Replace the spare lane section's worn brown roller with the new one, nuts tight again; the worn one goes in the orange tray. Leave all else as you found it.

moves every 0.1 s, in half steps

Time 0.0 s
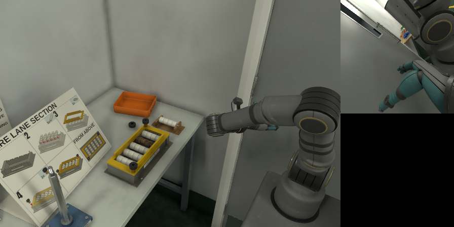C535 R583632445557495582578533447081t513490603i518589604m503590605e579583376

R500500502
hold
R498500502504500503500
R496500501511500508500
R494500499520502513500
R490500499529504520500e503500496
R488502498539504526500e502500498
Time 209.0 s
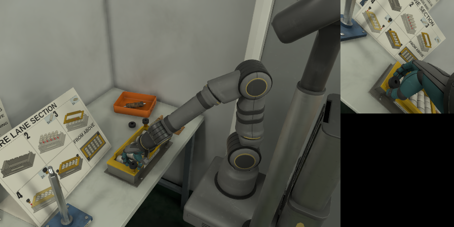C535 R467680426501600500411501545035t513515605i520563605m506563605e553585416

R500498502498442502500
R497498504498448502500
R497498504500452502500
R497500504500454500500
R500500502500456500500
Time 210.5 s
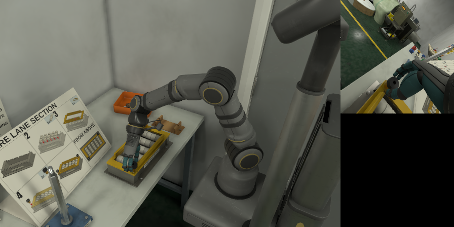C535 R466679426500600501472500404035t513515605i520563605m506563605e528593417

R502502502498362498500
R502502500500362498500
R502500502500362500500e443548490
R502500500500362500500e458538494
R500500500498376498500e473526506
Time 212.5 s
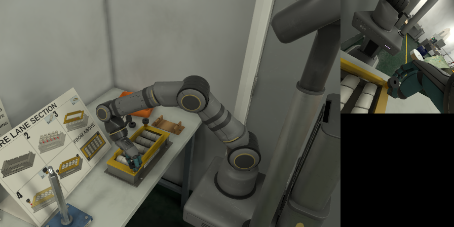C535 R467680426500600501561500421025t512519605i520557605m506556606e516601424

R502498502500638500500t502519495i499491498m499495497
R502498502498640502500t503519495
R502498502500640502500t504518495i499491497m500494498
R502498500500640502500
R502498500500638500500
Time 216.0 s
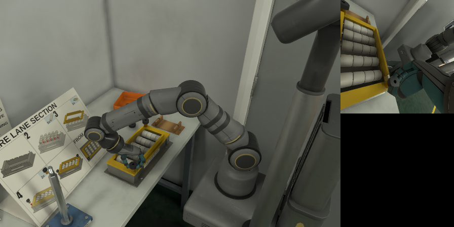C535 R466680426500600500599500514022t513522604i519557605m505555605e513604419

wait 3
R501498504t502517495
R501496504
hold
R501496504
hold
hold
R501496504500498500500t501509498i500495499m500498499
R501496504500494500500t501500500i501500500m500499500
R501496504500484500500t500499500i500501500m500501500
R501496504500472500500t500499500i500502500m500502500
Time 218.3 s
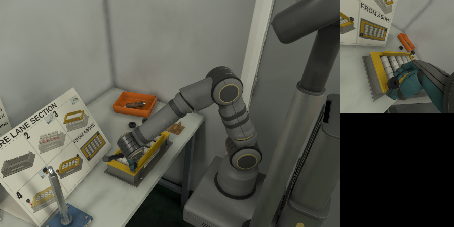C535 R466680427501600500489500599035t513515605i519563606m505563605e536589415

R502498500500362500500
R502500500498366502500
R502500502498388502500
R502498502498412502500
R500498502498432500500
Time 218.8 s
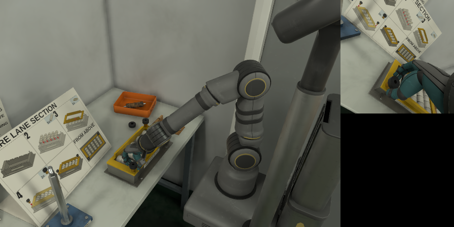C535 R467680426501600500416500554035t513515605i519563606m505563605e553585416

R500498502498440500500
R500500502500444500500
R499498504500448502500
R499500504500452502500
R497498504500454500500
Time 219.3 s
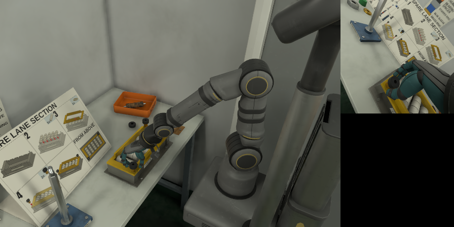C535 R467680427501600500401501517035t513515605i519563606m505563605e555585418

R498500502500456500500
R498498502500456500500
R500500500500454500500
R500498500500434500500
R498498500500412502500
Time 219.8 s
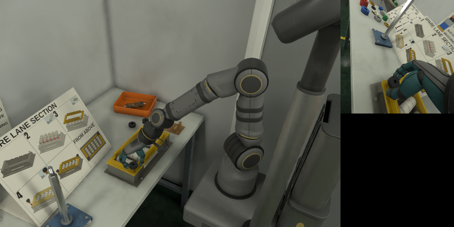C535 R467680427501600500401502483035t513515605i519563606m505563605e552585419

R498498502498390502500e422514483
R496498501498374502500
R498498502500366502500
R500498502500362502500
R502500502498360500500
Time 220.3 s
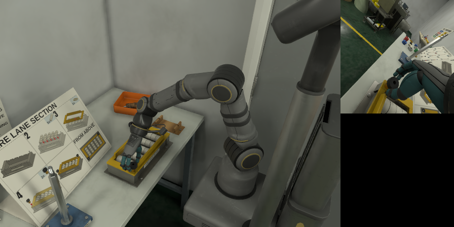C535 R466679426499600501449501414035t513515605i519563606m505563605e533590416

R502502502498360498500
R502502502498360498500
R502502502500362498500e424556495
R502500502500362498500
R502500500500362498500
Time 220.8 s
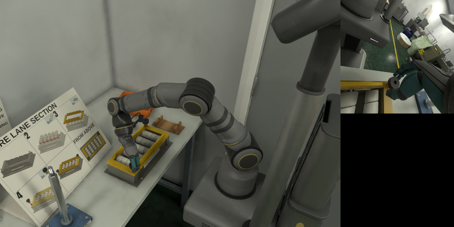C535 R467680427500600500546501411035t513515605i519563606m505563605e516601416

R500500500498372498500e471526506
R500500500498392498500e487512520
R498498502500424500500
R500498502500458502500e502500516
R500498502500482502500
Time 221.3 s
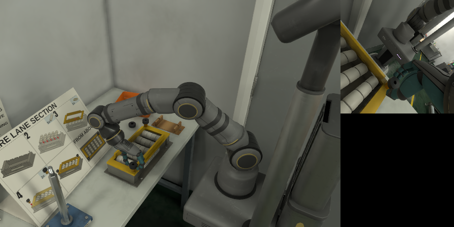C535 R467679427500600500593500464035t513515605i519563606m505563605e512605419

hold
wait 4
R502500500
R502502500
hold
hold
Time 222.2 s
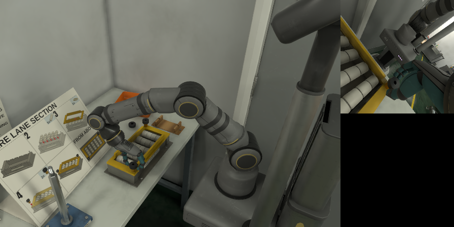C535 R467680426500600500594500465035t513515605i519563606m505563605e512605419

hold
R500498502500502500500t500504500i501497500m500497500
R500498502500506500500t500506500i501495500m500495500e501500508
R500498502500516500500i500495500m500495500e502498516
R500498500500528500500t500505500i500494500m500495500
R502498500500548500500t500502500i500494500m500495500
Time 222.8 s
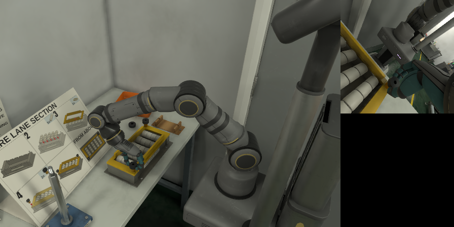C535 R467680426500600500590500456025t512520605i520558606m505558606e513604421

R502500500500568500500t500499500i500494500m500500499
R502500502500596500500t501505499i499498499m500499499
R500500502500618500500t502512497i499496498m500496498
R500498502500632500500t503519495i499494498m500493498
R500498502500638500500i499493498
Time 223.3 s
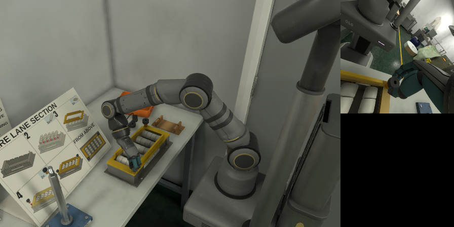C535 R467680426500600501545501411022t511521604i520556605m505556605e518600424

R502498502500640500500i499492498m500493498
R502498502500640500500
R502498500500640502500t504517496
R502498500500638502500i498492498
R502498500500638502500
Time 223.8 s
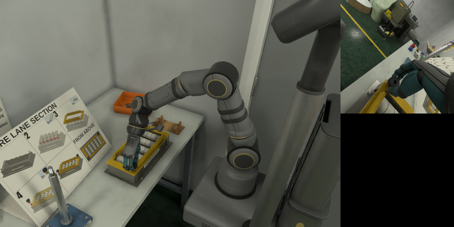C535 R466680427500600501449501414022t511522605i521556605m506556605e536590422

R502498500500636500500
R502498500500618500500
R502498500500598500500
R502500500500582500500
R502500500502572500500
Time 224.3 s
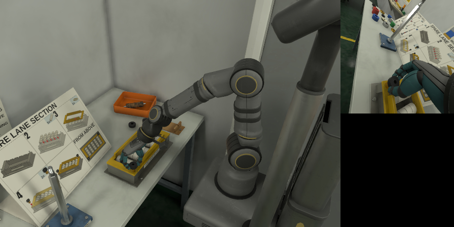C535 R467680427501600500402501479022t512522605i520557606m506556605e551586419

R502500500502560502500
R500498500502550502500t504515495m499491497
R500498498500544502500
R500500498500542500500
R500500498500542500500
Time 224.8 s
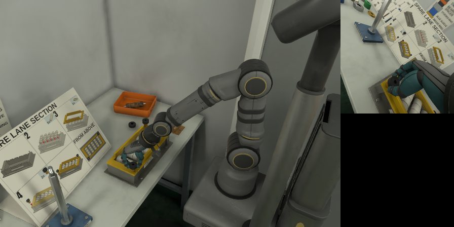C535 R467680427501600500402501517022t513523604i520557606m505556605e554585416

R500500500502542500500
R500500500502556500500
R500498500502572500500
R500498500502590500500
R498498500502608500500
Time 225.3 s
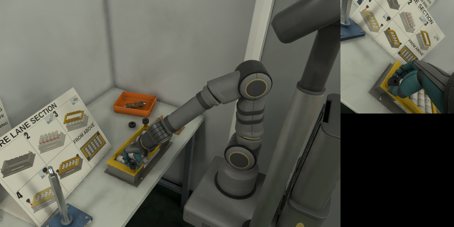C535 R467680427501600499423501563021t513523604i520557606m505556605e550586416

R498498500502624500500
R498498500502634500500e402524518
R498498500502638500500
R500498500502638498500
R500498502502638498500
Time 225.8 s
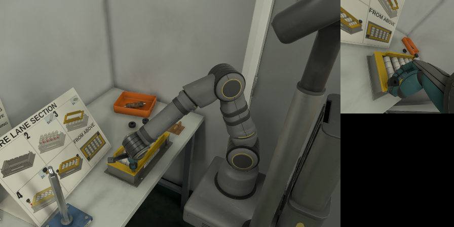C535 R467680426500600499498501600022t513522604i520556606m505555605e534590419

R500500502502638498500
R500500502502638498500
R500498502500640498500
R500498502500638498500t501516495m500494497
R500498502500622498500e457536506
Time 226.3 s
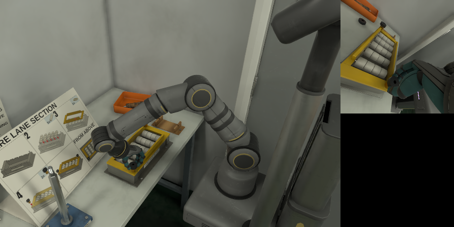C535 R467680426500600500583500556022t513522604i520556606m505555605e517601421

R500500502500600498500e472524484
R500498502500564500500
hold
hold
hold
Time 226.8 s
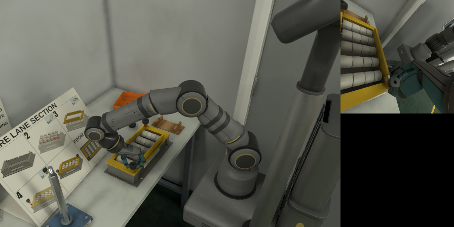C535 R467680426500600500599500513022t511522604i520556605m505555605e513604419

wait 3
Rt504516496
R502496502
hold
hold
R500496502500498500500t503513497i499494498m500494498
R500496502500494500500t501505499i500498499m500498499
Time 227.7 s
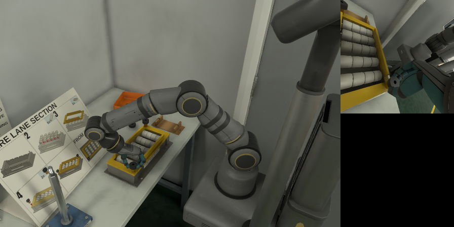C535 R467680426500600500599500514022t512521604i520556605m505555605e513604419

R500496502500486500500t500499500i500501500m500501500
R502496502500474500500i500501500m500501500
R502498502500452500500t500498500i500501500m500502500
R502498502500430500500t500498500i500502500m500502500
R500500502500404500500t500495500i500506500m500505500
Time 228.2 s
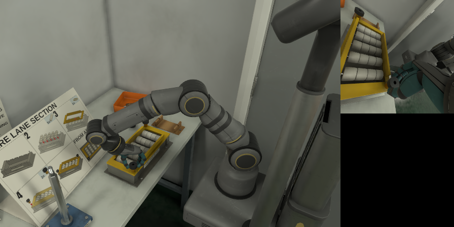C535 R467680427500600500593500537027t512519604i520558605m505558605e515602418

R500500502500382500500m500506500
R500498500500368500500t501497500m500504500
R502498500500364500500i500501500
R500498500500362500500
R500498500500362500500
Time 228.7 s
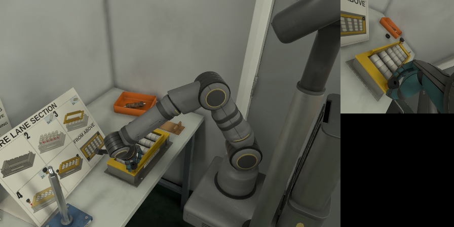C535 R466680427500600500528500596036t513515604i520564606m505563605e528593415

R500498500500362500500
R502498500500362500500
R502498500500362500500
R502498502500366500500
R502498502500388500500
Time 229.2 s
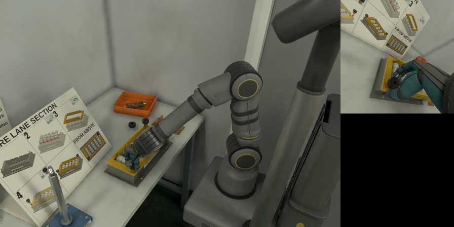C535 R467680426501600501428500569036t513515604i520563606m505563605e551586416

R502498502498412500500
R500500502498430500500
R500500502498438500500
R500500502498442502500
R499498504500448502500
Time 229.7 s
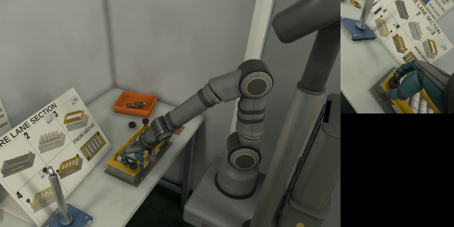C535 R467680426501600500404501530036t513515604i520563606m505563605e554585417

R497498504500454502500
R497498504502456500500
R498500502500458500500
R500500502500456500500
R500500500500454500500
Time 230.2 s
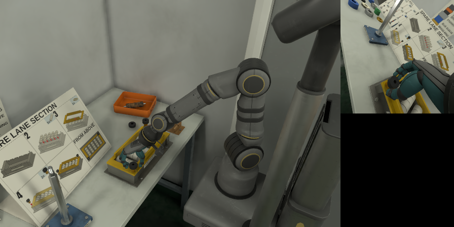C535 R467680427501600500400501498036t513515604i520563606m505563605e554585419

R500498500500434500500
R498498500500412500500
R498498502498390502500e423514485
R496498501498376502500
R498498502498366502500
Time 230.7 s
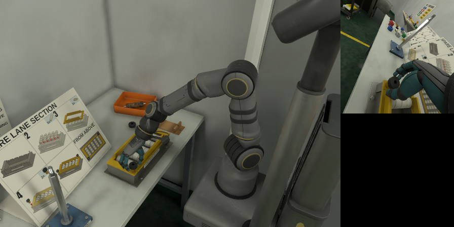C535 R467680426500600500420501440036t513515604i520563606m505563605e543587417

R500498502500362500500
R502500502498360498500
R502502502498360498500
R502502502498360498500e411558501
R502502500498362498500
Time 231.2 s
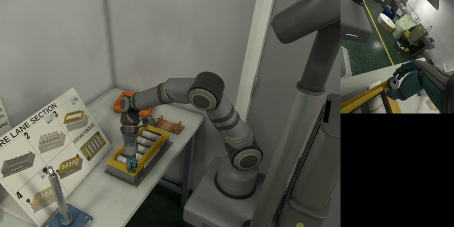C535 R466680427500600500517500402036t513515604i520563606m505563605e518599417

R502500500500362498500
R502500500500362498500
R502500502500372500500e471526506
R500500502498392500500e486514516
R498498502500422500500
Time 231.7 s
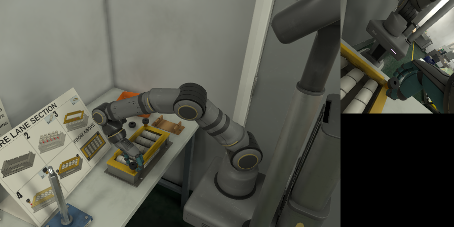C535 R467680427500600500585500448036t513515604i520563606m505563605e512605417

R500498502500456500500e498502512
R500498500
hold
hold
hold
hold
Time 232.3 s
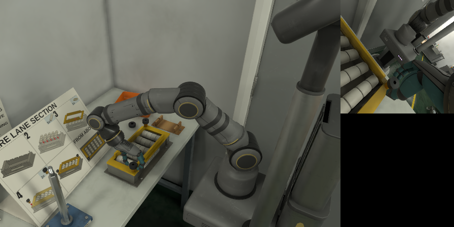C535 R467680426500600500594500465036t513515604i520563606m505563605e512605418

hold
R502502502
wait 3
R500498500
hold
hold
R500500502500502500500t500505500i500494500m500495500
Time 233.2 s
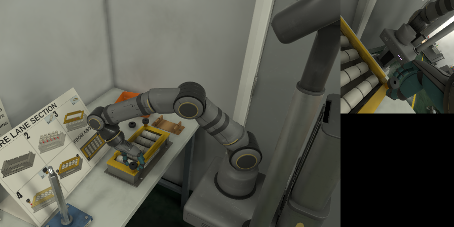C535 R467680426500600500594500465036t513515604i520563606m505563605e512605418

R500500502500506500500e501500510
R500500502500516500500t500505500i500494500e503498519
R502498500500528500500t500505500i500494500m500495500
R502498502500548500500t500504500i500499500m500495500
R500498500500568500500t500500499i500498500m501500500
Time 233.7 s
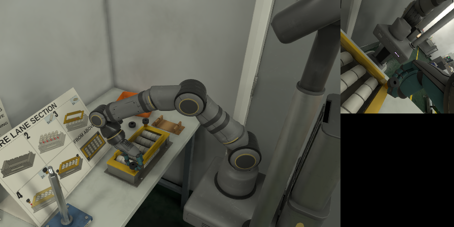C535 R467680426500600501586500448025t512520605i521557606m505557606e513604421

R500500502500596500500t501507498i499496498m500499499
R502500502500618500500t502513497i499492498m500496498
R502498502500632500500t503517495i499491497m500493497
R502498502500638502500t504516496m500494498
R502498502500640502500t505516496i498491498m500494498
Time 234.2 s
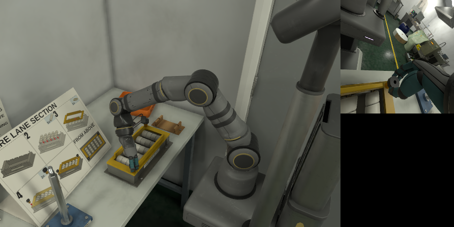C535 R466680426500600501517501401021t511522604i521555605m505555604e521598425

R502498502500640502500
R502498502498640500500
R502498500498640500500
R502498500500640500500
R504498501500636502500
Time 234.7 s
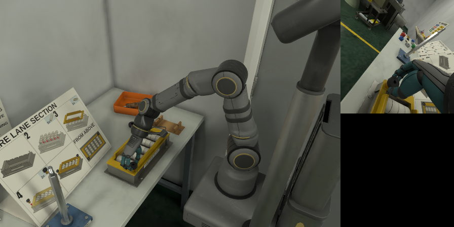C535 R466680427501600500426501433022t511521604i520556606m505555604e539588422

R504498501500618502500
R504498501500598502500
R502500500500582500500
R502500498502572500500
R502500498502562500500
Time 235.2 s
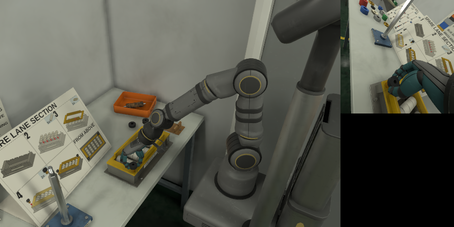C535 R467680427501600500400501494021t511522604i520557606m505556605e552585418

R500498498502552500500
R500498498500544502500
R500500498500540500500t505515496i499489497
R500500498500540500500
R500500498500540500500
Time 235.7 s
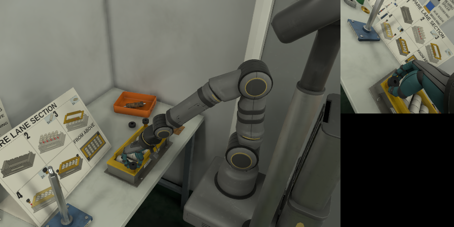C535 R467680427501600500403501526021t511523604i521556606m505556605e554585416

R500500498500552500500
R500498498502570500500
R498498500502590500500
R498498500502608500500
R498498500502624502500
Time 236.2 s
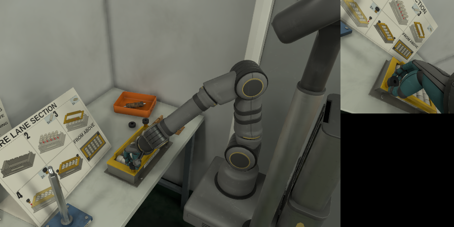C535 R467680427501600499433501574021t512522604i521556606m505556605e550586416

R498498500502634500500t506515496e403522515
R498498500502638500500
R498500500502638498500
R498500500502638498500
R498500500502640498500
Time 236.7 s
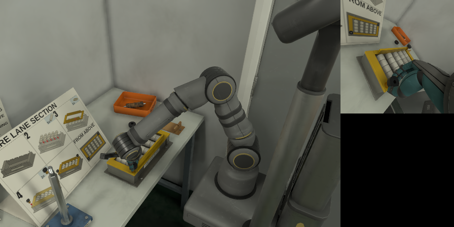C535 R467680426500600499525501597021t513522604i521556606m505555605e530592419

R498500502502640498500
R498500502502640498500
R497500504500638498500
R497500504500624498500
R499500504500602498500e471528492
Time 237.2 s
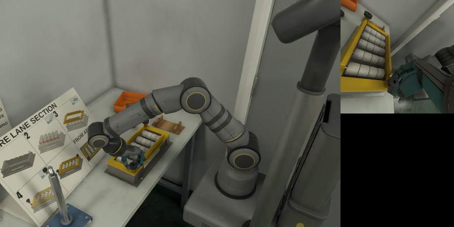C535 R467680426500600500594500535021t513522604i521556606m505555605e515602421

R499498504500568500500
R499498504e493506477
R499498504500514500500
hold
hold
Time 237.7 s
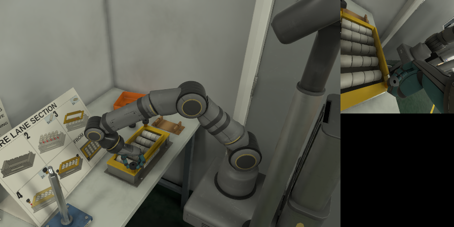C535 R467680426500600500599500513021t513522604i521556606m505555604e513604419

hold
R501498504500496500500t502510497i498494498m500497499
R501498504500492500500t500502500i500499500m500499500
R501498504500484500500t500499500i500501500m500501500
R499498504500472500500t500499500i501502500m500502500
R499500504500452500500t501498500i500502500m500503500
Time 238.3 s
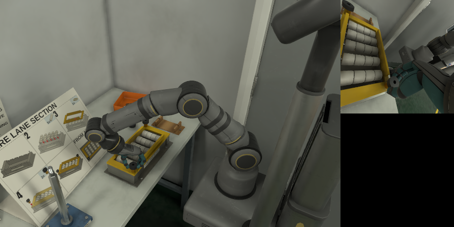C535 R467680426500600500597500523026t513519605i521558606m505557605e514603418

R500500502500430500500t501498500i500503500m500503500
R502500502500404500500t500495500i500506500m500506500
R500498502500382500500t499496500i499505500m500507500
R500498502500368500500m500504500
R500498500500362500500i499501499
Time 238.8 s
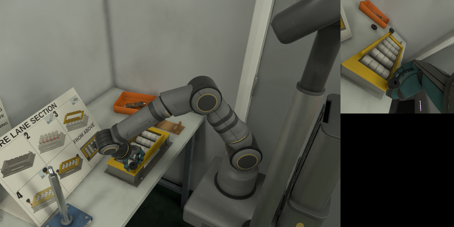C535 R466680427500600500555500583036t513515605i520564606m505564605e521597414

R500498500500362500500m500499500
R502498500500362500500
R502498500500362500500
R502498500500362500500
R502500500500362500500t500501500
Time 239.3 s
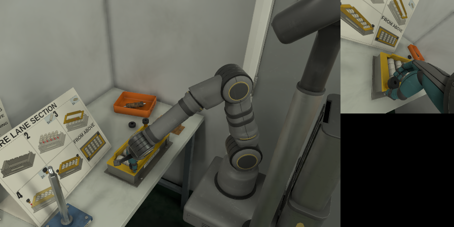C535 R466680426501600500460500591036t513515605i520564605m505563605e540588415

R502500500500366500500
R502500502500388502500
R500498502498412502500
R500498502498430500500
R500498502498438500500
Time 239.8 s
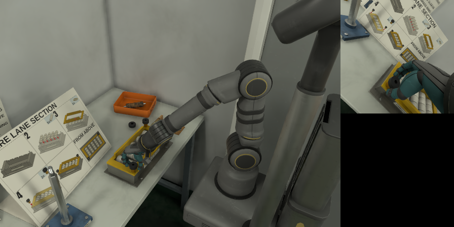C535 R467680426501600500409501541035t513516605i520564605m505563605e553585416

R500498502498442500500
R499500504500450500500
R497498504500454502500
R497500504500458500500
R498500502500458500500
